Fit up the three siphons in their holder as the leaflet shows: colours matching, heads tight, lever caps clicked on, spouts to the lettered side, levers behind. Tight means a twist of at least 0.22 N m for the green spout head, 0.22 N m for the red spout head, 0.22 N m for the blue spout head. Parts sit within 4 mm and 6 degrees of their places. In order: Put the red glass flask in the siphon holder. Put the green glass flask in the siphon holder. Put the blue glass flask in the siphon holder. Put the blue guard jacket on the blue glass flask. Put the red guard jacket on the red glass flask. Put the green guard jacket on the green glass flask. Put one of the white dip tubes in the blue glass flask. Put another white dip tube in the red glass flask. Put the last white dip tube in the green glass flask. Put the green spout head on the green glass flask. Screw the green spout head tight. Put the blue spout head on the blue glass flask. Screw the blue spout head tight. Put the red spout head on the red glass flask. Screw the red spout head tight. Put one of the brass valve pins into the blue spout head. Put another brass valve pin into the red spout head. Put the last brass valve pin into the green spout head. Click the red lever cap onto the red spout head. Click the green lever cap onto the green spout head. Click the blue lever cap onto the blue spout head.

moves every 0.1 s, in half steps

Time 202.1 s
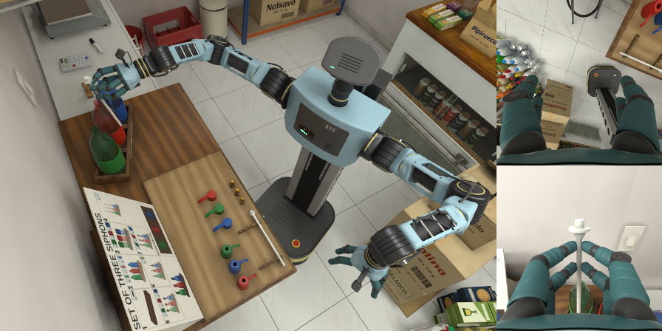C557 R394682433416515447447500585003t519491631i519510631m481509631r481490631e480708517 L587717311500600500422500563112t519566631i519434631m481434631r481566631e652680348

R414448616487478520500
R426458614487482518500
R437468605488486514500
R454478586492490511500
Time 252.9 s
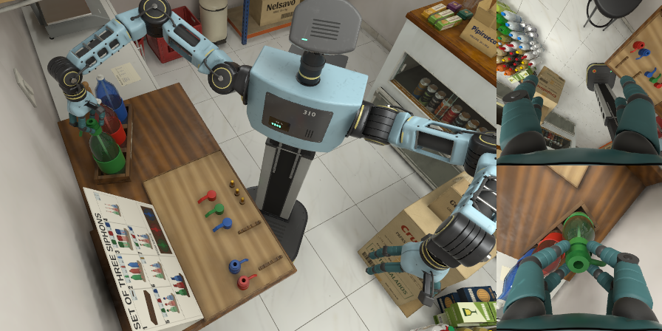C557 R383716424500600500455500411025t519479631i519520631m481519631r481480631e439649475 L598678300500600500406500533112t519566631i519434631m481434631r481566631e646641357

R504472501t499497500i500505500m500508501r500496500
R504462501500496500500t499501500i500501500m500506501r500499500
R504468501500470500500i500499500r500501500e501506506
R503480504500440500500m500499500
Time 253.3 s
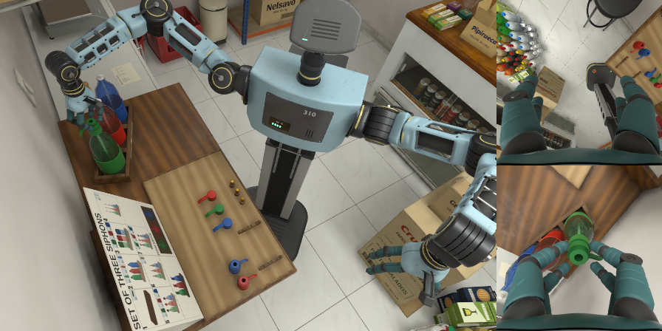C557 R383712424500600500459500409029t518478631i519523631m481525632r481477631e440648476 L598678300500600500406500533112t519566631i519434631m481434631r481566631e646641357

R503492504500402500500i500499500m500497500
R502498502500374500500m500496500
R502498502500356500500
R502498502500348500500
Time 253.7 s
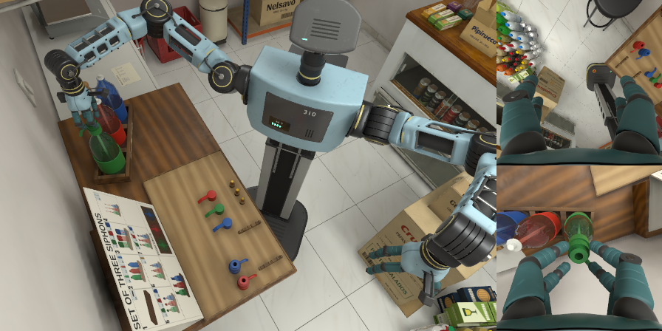C557 R383711424500600499530499405027t518478631i519522631m481522632r481478631e439650477 L598678300500600500406500533112t519566631i519434631m481434631r481566631e646641357

R502498502500344500500e494520503
R502498502500344500500
R502498502500344500500
R502498502500344500500
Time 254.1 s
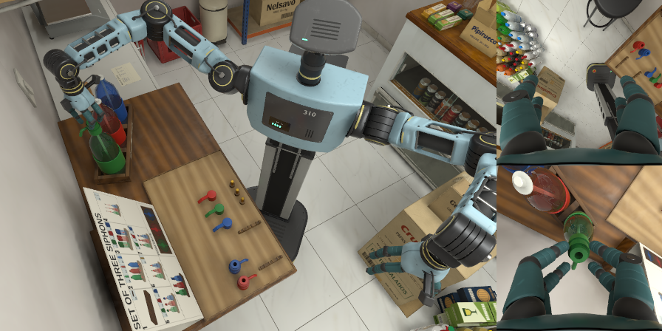C557 R383711424501600499593499462027t518478631i519522631m481521632r481478631e439653477 L598678300500600500406500533112t519566631i519434631m481434631r481566631e646641357

R502500502500344502500
R502500502500344502500e496516503
R502498502500344502500
R502498502500344500500
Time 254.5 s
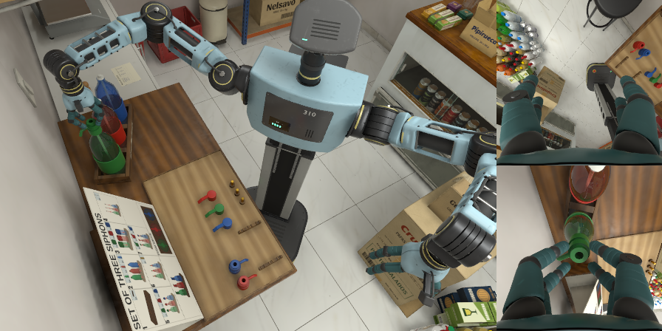C557 R383711424501600500588500547027t518478631i519522631m481521632r481478631e438655478 L598678300500600500406500533112t519566631i519434631m481434631r481566631e646641357

R502498502500344500500
R502498502500344500500
R502498502500344500500
R504500501500344500500e498512502
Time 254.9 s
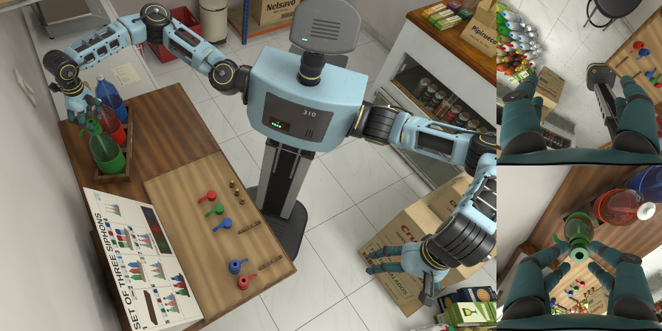C557 R383711424501600501520499598027t518478631i519522631m481521632r481478631e438656478 L598678300500600500406500533112t519566631i519434631m481434631r481566631e646641357

R504500501500344500500
R502498502500344500500
R502498502500344500500
R502498502498344500500
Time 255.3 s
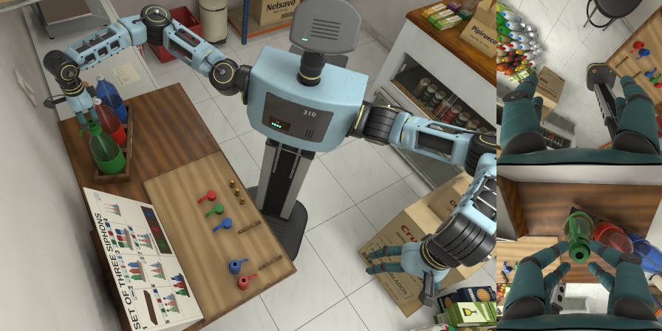C557 R383711424500600501447499585027t518478631i519522631m481521632r481478631e438658478 L598678300500600500406500533112t519566631i519434631m481434631r481566631e646641357

R502500502498344500500e498510502
R502498502500346500500
R502498502500344500500
R502498502500348500500
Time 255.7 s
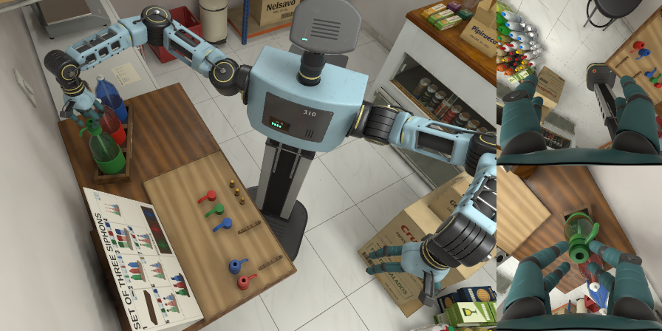C557 R383711424499600500401499513027t518478631i519522631m481521632r481478631e438659479 L598678300500600500406500533112t519566631i519434631m481434631r481566631e646641357

R502498502500364500500
R502500502500388500500
R502512502500426500500
R502524502500460500500t500505500i500495500m500494500r500505500
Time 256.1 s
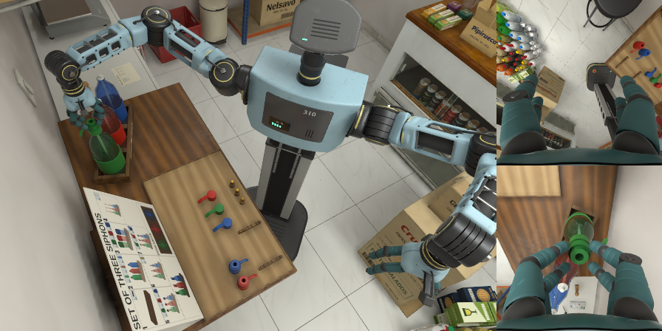C557 R383712424499600500416500446027t518478631i519522631m481521632r481478631e438659479 L598678300500600500406500533112t519566631i519434631m481434631r481566631e646641357

R502530502
R502530502t500505500i500495500m500494500r500505500e498510500
R502520502t500505500i500495500m500494500r500505500
Rt500505500i500495500m500497500r500505500
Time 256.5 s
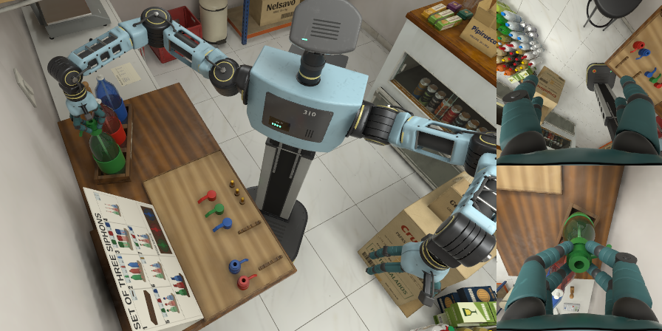C557 R383717424500600500418500443014t518485631i519516631m481515632r481484631e438660479 L598678300500600500406500533112t519566631i519434631m481434631r481566631e646641357

R502504502t500505500i500495500m500500499r500501500
R502506502500506500500t500506497i500491496m500489495r500510496
R502506502500530500500t500516492i500475487m500472486r500526487
R502504502500562500500t500524485i500462474m500460473r500538474
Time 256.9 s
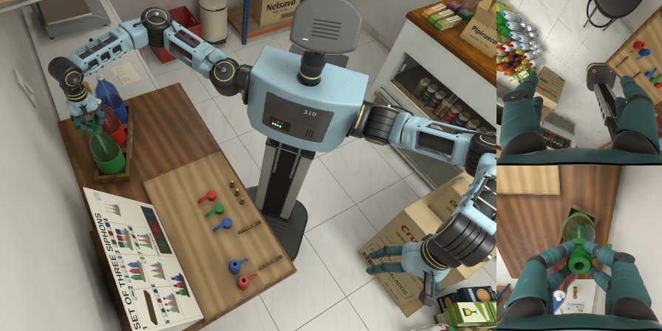C557 R383717424499600500413499450008t519488630i519513630m481514631r481486630e437660479 L598679300500600500406500533112t519566631i519434631m481434631r481566631e646641357

R502504502500600500500t500526484i500462472m500458469r500540472
R502504502500628500500t499525485
R502504502500646500500m500459470r500539472
R502504502498654500500e500496498
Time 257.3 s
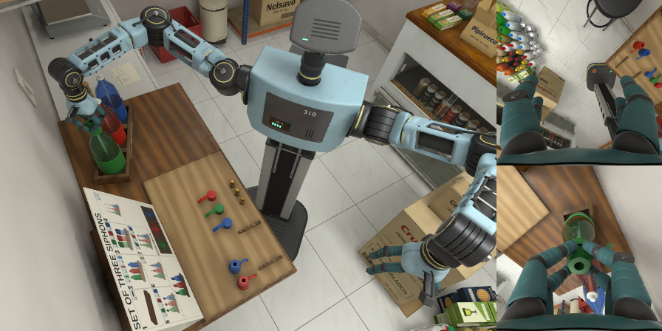C557 R383717424499600501401499517006t520490629i519512630m481513631r481486630e437659478 L598679300500600500406500533112t519566631i519434631m481434631r481566631e646641357

R502504502498658500500
R502504502498658500500
R502504502500660500500
R504504501500660500500e500498498
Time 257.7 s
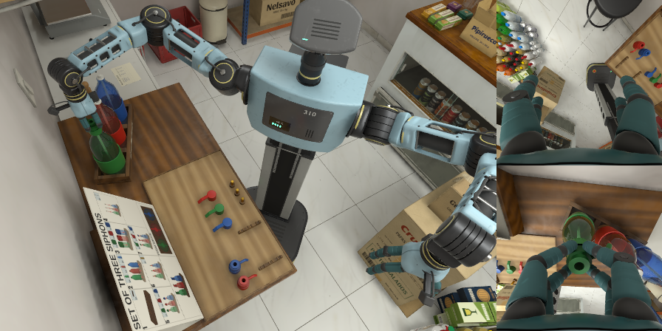C557 R383717424500600501450499587006t520490629i519512630m481513631r481486630e437658478 L598679300500600500406500533112t519566631i519434631m481434631r481566631e646641357

R504504501498660500500
R504504501498658500500
R502504502498658500500
R502504502500658500500
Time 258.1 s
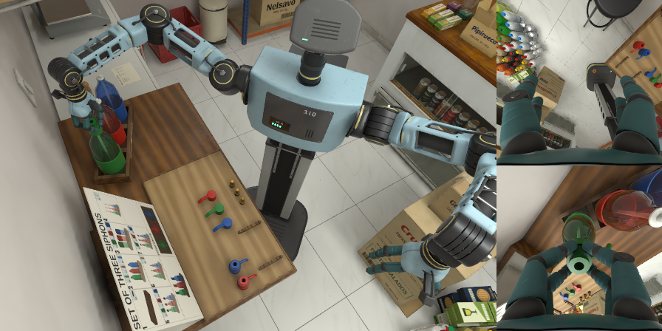C557 R383717425500600500536500593006t520490629i519512630m481513631r481486630e438657478 L598678300500600500406500533112t519566631i519434631m481434631r481566631e646641357

R502504500500660500500e500496498
R502504500500660500500
R502504500500660500500
R502504502500658500500
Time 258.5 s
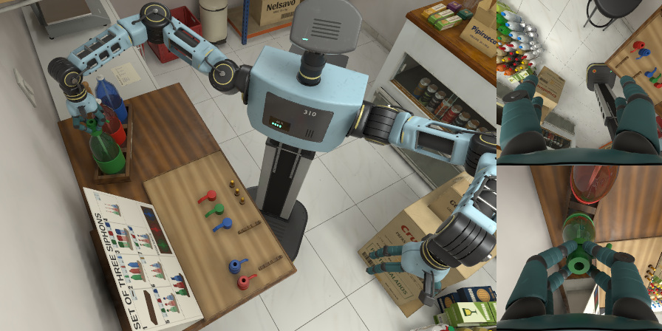C557 R383718425501600500595500531006t520490629i519512630m481513631r481486630e438656478 L598678300500600500406500533112t519566631i519434631m481434631r481566631e646641357

R502504502500658500500
R502504500500658500500e502492498
R502504500500658500500
R502504500500660500500
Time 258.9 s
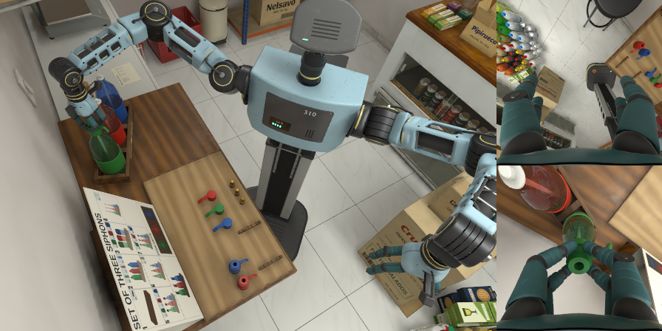C557 R383718425500600499585500447006t520490629i519512630m481513631r481486630e438654477 L598679300500600500406500533112t519566631i519434631m481434631r481566631e646641357

R502504502500660500500
R502504500500660500500e501488496
R502504500500658498500
R502504502500656498500
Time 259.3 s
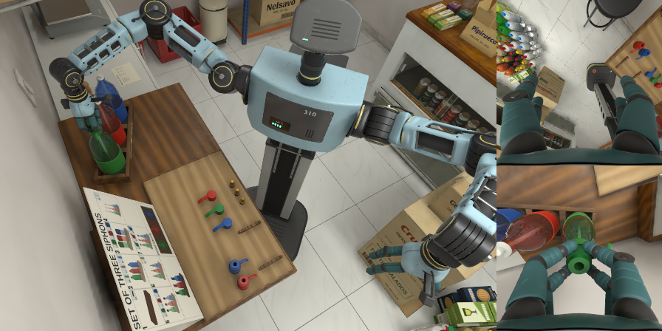C557 R383718424500600500512500401006t520490629i519512630m481513631r481486630e439651477 L598679300500600500406500533112t519566631i519434631m481434631r481566631e646641357

R502504502500638500500
R502504502500616500500e499494496
R502502502500576500500
hold
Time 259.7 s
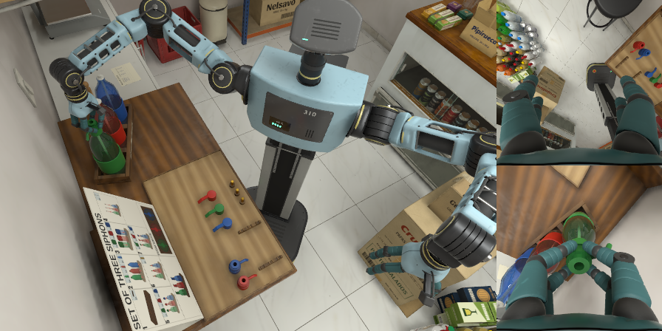C557 R383718424499600500455500411006t520490629i519512630m481513631r481486630e439650476 L598679300500600500406500533112t519566631i519434631m481434631r481566631e646641357

hold
R502502502
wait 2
R502502502500502498500t499521487i500466476m500462474r500536475
R502500502t499509495i500481489m500478488r500521489
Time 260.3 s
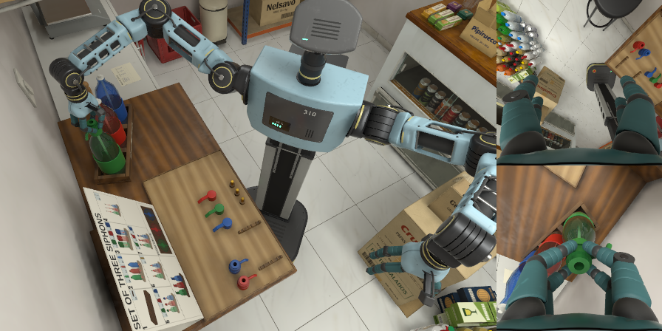C557 R383718424499600500451500413006t520490629i519512630m481513631r481486630e439650476 L598678300500600500406500533112t519566631i519434631m481434631r481566631e646641357

R502498502t499494501i500501499m500500498r500500499
R502496502t499488502i500509501m500508500r500492500
R502490502t499487503i500511502m500510501r500492501
R502484502t499491501i500510501m500510501r500492501
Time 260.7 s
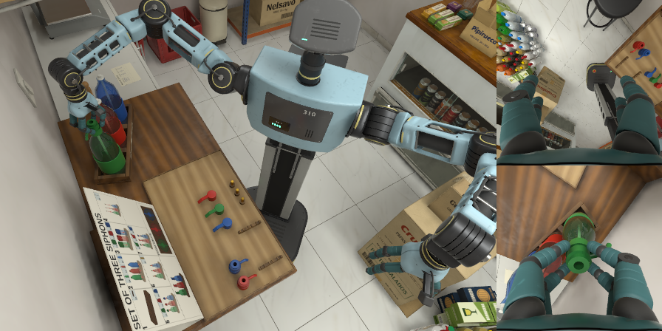C557 R383717424500600500451500413026t519478631i519520631m481520631r481480631e439650476 L598678300500600500406500533112t519566631i519434631m481434631r481566631e646641357

R502470502t499498501i500504501m500504501r500497501
R502462502500496500500t499501500
R502468502500472502500i500499500m500499500r500501500
R503482504500440500500
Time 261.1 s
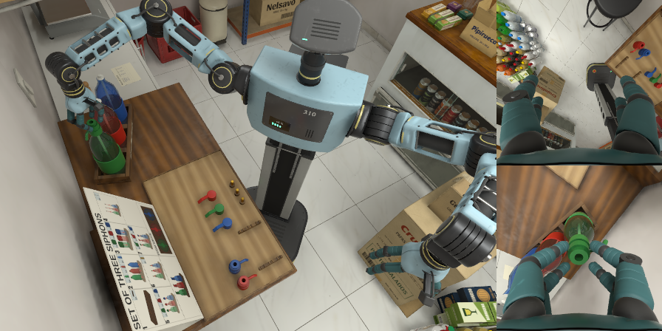C557 R383712424500600500458500409028t518478631i519523631m481522631r481478631e439649476 L598678300500600500406500533112t519566631i519434631m481434631r481566631e646641357

R502492502500402500500
R502496502500374500500
R502498502500358500500
R502498502500350500500e495522505
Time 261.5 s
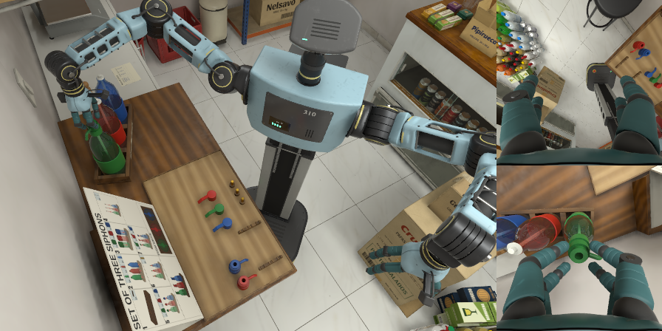C557 R383712424500600500525500403028t518478631i519522631m481522631r481478631e439650477 L598678300500600500406500533112t519566631i519434631m481434631r481566631e646641357

R502498502500348500500
R502500502500346500500
R502500502500346500500
R502500502500346500500
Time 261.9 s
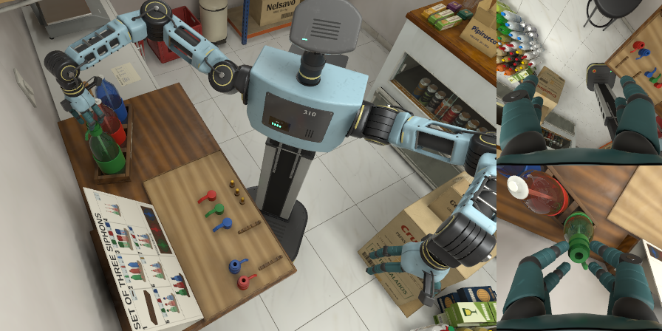C557 R383712424501600500590499456028t518478631i519522631m481522631r481478631e439653477 L598678300500600500406500533112t519566631i519434631m481434631r481566631e646641357

R502498502500348500500
R502498502500348500500e496518503
R502498502500346500500
R502498502500346500500
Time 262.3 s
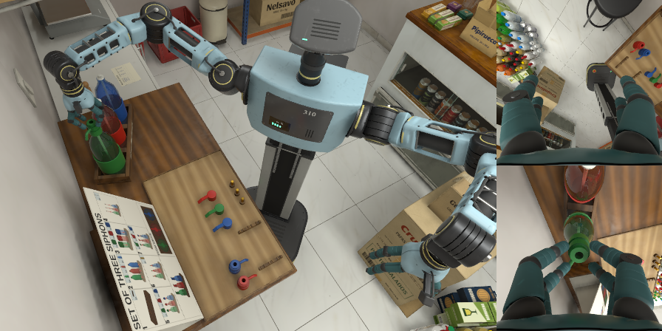C557 R383712424501600500592499539028t518478631i519522631m481522631r481478631e438655478 L598678300500600500406500533112t519566631i519434631m481434631r481566631e646641357

R502498502500346502500
R502498502498346500500
R504500501498346500500
R504500501500346500500
